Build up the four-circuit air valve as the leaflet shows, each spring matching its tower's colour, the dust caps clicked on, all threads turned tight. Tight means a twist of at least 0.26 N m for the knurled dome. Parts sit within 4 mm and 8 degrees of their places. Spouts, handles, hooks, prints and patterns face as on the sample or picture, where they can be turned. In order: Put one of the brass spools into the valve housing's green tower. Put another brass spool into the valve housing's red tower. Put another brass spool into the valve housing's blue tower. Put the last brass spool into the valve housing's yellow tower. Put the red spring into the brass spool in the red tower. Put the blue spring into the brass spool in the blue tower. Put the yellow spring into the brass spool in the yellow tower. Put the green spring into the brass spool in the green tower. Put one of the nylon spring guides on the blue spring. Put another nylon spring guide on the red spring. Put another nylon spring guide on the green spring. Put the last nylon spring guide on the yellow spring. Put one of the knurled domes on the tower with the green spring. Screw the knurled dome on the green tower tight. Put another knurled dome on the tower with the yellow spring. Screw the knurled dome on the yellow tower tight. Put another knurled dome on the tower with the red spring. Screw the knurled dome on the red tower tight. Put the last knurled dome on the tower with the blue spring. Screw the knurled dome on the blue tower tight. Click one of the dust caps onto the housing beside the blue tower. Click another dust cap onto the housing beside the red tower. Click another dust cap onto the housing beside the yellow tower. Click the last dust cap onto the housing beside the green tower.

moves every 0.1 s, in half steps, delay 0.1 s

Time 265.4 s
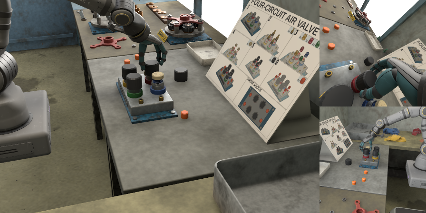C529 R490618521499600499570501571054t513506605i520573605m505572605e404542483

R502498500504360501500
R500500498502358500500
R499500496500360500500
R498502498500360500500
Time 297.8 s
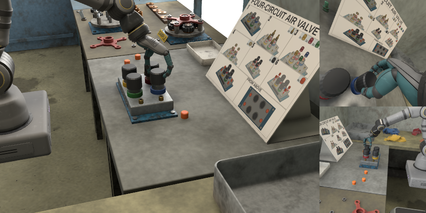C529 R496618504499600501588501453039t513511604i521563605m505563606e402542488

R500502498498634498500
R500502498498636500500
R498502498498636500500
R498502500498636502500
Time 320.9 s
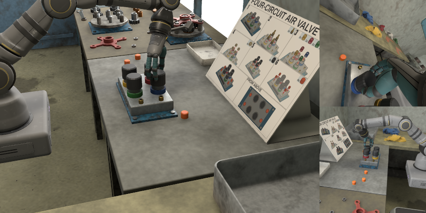C529 R495619504501600500453500412039t512512605i521564606m504563605e430564504

hold
hold
hold
R502498500500496500500t502510499i499495499m500495499
R502498500500492500500t501500500i500499500m500499500
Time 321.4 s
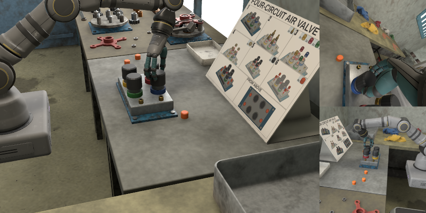C529 R495619504500600500448500415039t512512605i521564606m504563606e432566504

R502498500500486502500t500499500i500501500m500501500
R500498500500478502500t500499500i500501500m500501500
R502498500500458502500t500498500i500502500m500502500
R502498500500436500500t500497500i500503500m500503500
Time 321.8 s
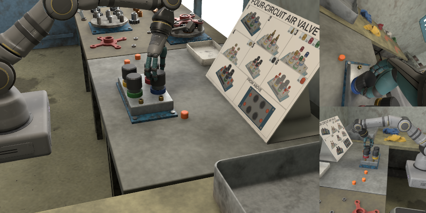C529 R495619504500600500456500410043t512510605i521566606m504566606e431565504

R500500500500406500500t500494500i500507500m501508500
R500500498500382500500t500496500
R500498498500368500500t501498500i500503500m501504500
R500498500500362500500
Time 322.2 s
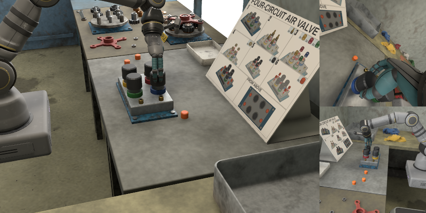C529 R496619504500600500510500400054t512505605i521573606m505573606e421555502

R500500500500360500500t500501500
R498500502500360500500
R498500500500366498500
R500500502500372498500
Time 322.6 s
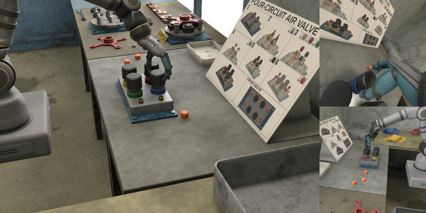C529 R495619504499600500579501439054t512506605i521573606m505573606e406544493

R500500500500384498500
R502498498500396498500
R505498497500406498500
R507498497500410498500e514502470
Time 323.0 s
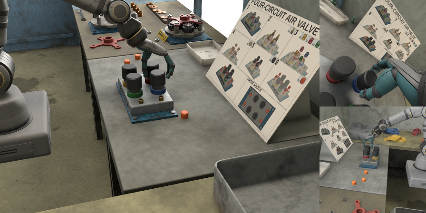C529 R495619504499600500600501502054t512506605i521573606m505573606e399541486

R506498499500406498500
R504498499502402498500
R504496503502390498500
R504498503502376498500e574532445
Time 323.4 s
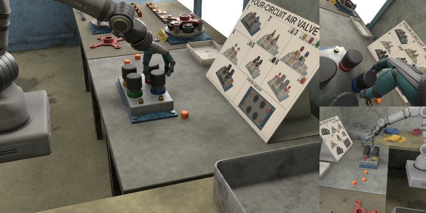C529 R495619504499600499585501553054t512506605i521573606m505573606e402542481

R502498502502364498500
R502498500502360500500
R500498498502358500500
R500500498502360500500
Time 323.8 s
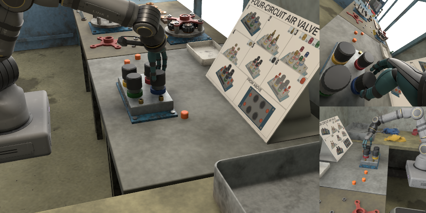C529 R495618504500600500522500597054t512506605i521573606m505573606e415549472

R498502498500360500500
R498502498500362502500
R498502498500382502500
R498502498500410502500
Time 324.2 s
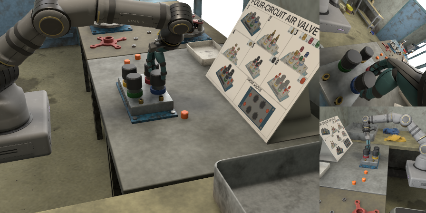C529 R495618504500600500444500583054t512506605i521573606m505573606e434564471

R498500500498444502500
hold
hold
R500498500500498500500
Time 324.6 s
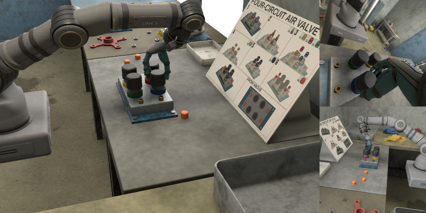C529 R495619504500600500421500561054t512506605i521573606m505573606e441574477

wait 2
R500500500500502500500t500502500i499498500m500496500
R500500500500506500500t500503500i499496500m500495500
R500500500500512500500m500495499
R500500500500522500500t500503499i500496499m500494499
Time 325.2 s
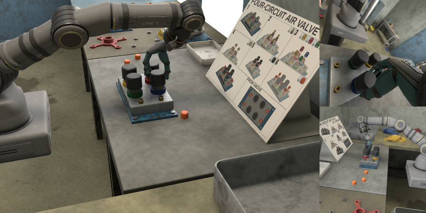C529 R495619504500600500421500561050t512507605i520571606m505570606e441574477

R500500500500540500500i500496500m500494500
R500498498500562500500t500504500i500495500m500495500
R500498498500592500500t500499500i500495500m500501500
R500498498500616498500t501501500i500499500m500499499
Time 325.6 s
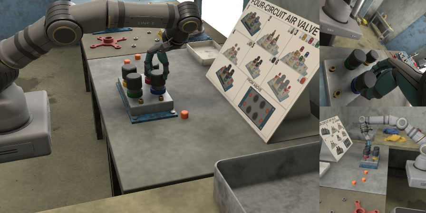C529 R495619504499600500435500576043t512510604i520566605m505565606e438569474

R502498498500630498500t502513499i499495499m500493498
R500500498500636500500t503526495i499489498m500487497
R500500498502640500500t504534491i499485497m499484495
R500500498502640500500
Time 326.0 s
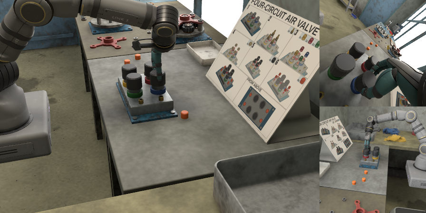C529 R496619504500600499500501600039t512511604i520564605m506563605e423554470

R498500498500640500500t505534490i498484496m499483494
R498500498500636500500
R498500498500622498500
R498500500500606498500
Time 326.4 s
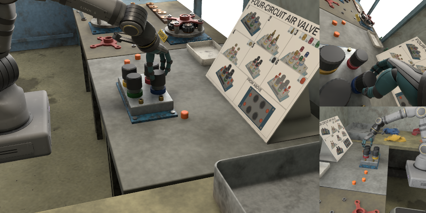C529 R496619504499600500573501569038t511513604i520563605m504563605e406544477

R498500500500594498500e463490542
R498500502500590500500
R499500504500588500500
R500500502500590500500
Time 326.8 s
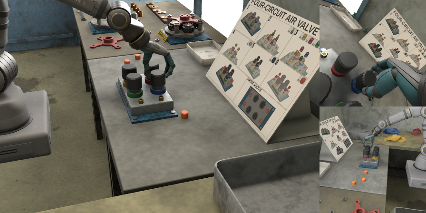C529 R495619504499600500599501516038t511513604i520564605m504563605e399541484

R500500502498602498500
R500498502496618497500
R502498502496616497500
R502498502496600499500e547524550
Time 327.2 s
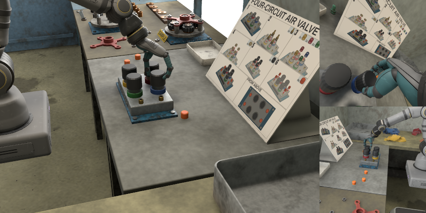C529 R495619503499600502591501460038t511513604i520564605m504563605e401542489

R502498502498586500500
R502498502498578500500
R502498502498576500500
R502498502498576500500
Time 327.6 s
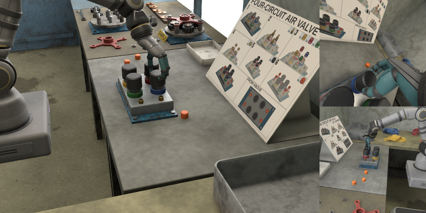C529 R495619504500600501557501418038t511513604i520564605m504563605e409546496

R502498502498576500500
R502498502498576500500
R500498502500576502500t510532490i497483496
R500500500500574502500
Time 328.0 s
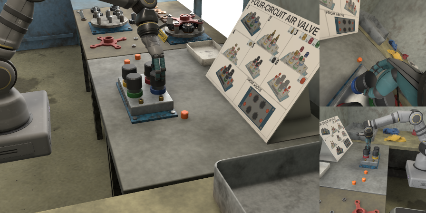C529 R495619504501600500516500401037t506513604i521563605m505564605e417552502

R498500500500562500500t514532491m500481494
R498498502500546500500
R498498502500534500500t516532490
R500498500500492500500t517532490
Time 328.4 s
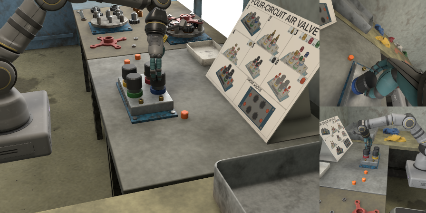C529 R496619504501600499480499402037t504514604i521563605m507564605e424559505

R498498500500482500500t519532490
R498498500
Rt519533489i496483496m498480493
hold
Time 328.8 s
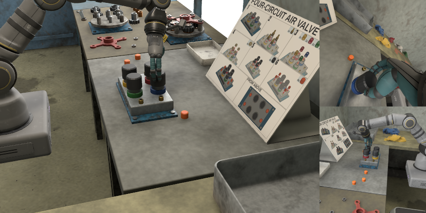C529 R495619504501600499484499401037t506513604i521563605m507564606e424558505

Rt512521496i497490498m498488497
R500500498500500500500t502503500i500498500m500498500
R500500500500498500500t500499500i500501500m500501500
R500500500t500499500i500501500m501501500
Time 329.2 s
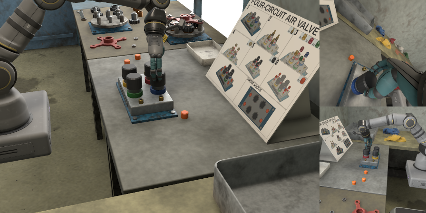C529 R495619504501600499486499401040t505512604i522564606m506565606e423558505

Rt501499500i500502500m500502500
Rt501498500i500502500m500502500
Rt503493500i499507500m500506500
Rt504493500i499509499m499508499
Rt505496500i499506499m499504499
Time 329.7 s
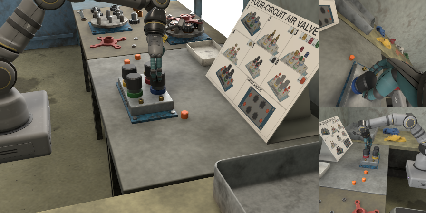C529 R495619504501600499486499401050t507507604i521569606m507571606e423558505

R500498498t504500501i499501500
R500492498500498500500
R500482498500496500500
R500474498t501501500
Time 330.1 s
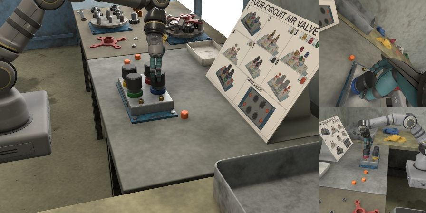C529 R495618504501600499487499401055t512505605i520573605m506573605e423558505

R500470498
R500478498
R500488500
hold
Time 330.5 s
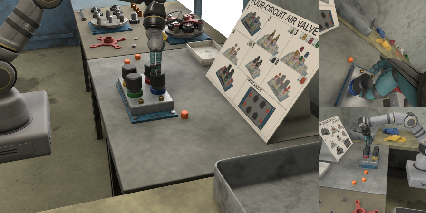C529 R495614504501600499488499401054t512506605i520572605m506573605e422557505

R500498500
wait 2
R503492496500496500500t500504500i500496500m500496500
R505484493500490500500i500495500m500495500
R519480477500484500500t500504500i500495500m500495500
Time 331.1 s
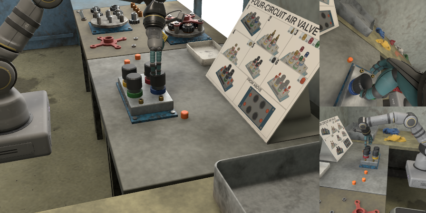C529 R495614504501600499488499401052t512507605i520571605m506572605e422557505

R535484458500478500500t500501500i500499500m499500500
R555500435500476500500t501509499i499496499m499496499
R567520419502474500500t500501500i500499500m500498500
R572546414502474500500t500507499i500496500m500496500
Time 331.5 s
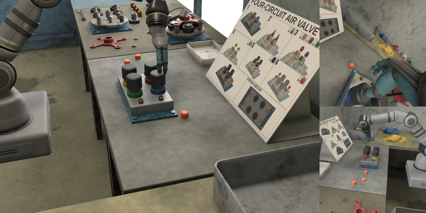C529 R500611498501600499500499400043t513512605i520567605m505568605e423556502

R569568418500474500500t500498500i500501500m500500501
R555582435500474500500t500498500i500501500
R539588455500474500500
R521578474500478500500
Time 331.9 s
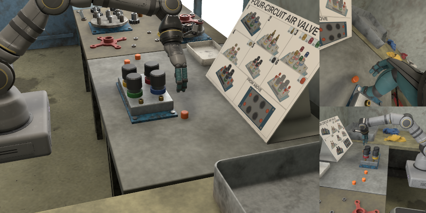C529 R512621485500600500515500401039t513514604i520566605m505566605e429560499

R509562487500482500500
R503538494
R500522498
hold
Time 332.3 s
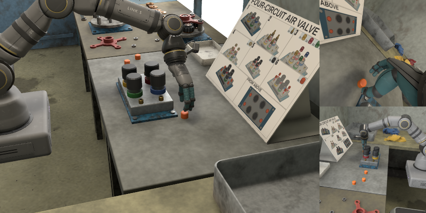C529 R514633481499600500526500403041t513512604i520566605m505566605e431562498

hold
hold
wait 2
R500508500t500505500i500495500m500495500
R500518500
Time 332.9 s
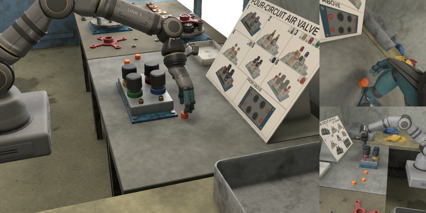C529 R514634481500600500526500403041t513512604i520566605m505566605e431562498

R500526500t500505500i500495500m500495500
R500528498t500504500i500495500m500495500
R502522498t500504500i500495500m500495500
R502514498t500504500i500495500m500495500
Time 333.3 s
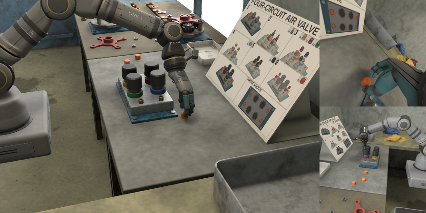C529 R514638481499600500526500403030t513518604i520560605m505560606e432563498

Rt500504500i500495500m500494500
R500502500t500504500i500495500m500494500
Rt500504500i500495500m500494500
Rt500499500i500495500m500499499
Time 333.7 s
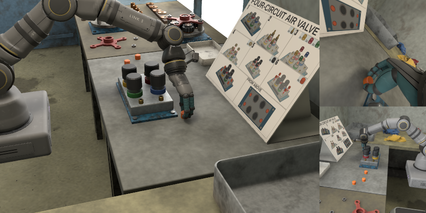C529 R515639481500600500526500403019t513522604i520554605m505554606e432564499

Ri500495500
Rt500506498i500499499m500496498
Rt501512497i499498498m500494498
Rt501509498i499500499m500496499
